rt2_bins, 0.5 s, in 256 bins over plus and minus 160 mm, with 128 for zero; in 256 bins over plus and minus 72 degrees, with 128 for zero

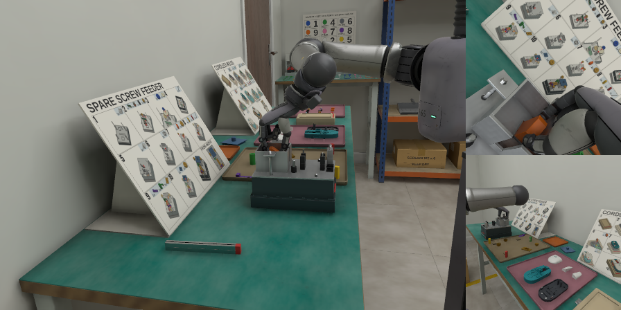R 470 -24 110, 1 0 -100, 93 -36 1, 10, tips 13 23 105, 13 53 105, 6 37 55, -8 35 49. Base. Camera 614 802 369, -6 -95 -30, -99 8 -6

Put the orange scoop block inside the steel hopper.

0 127 128 126 128 128 128 255 128 128 128 128 128 128 128 128 128 128 128 128 128 128 128
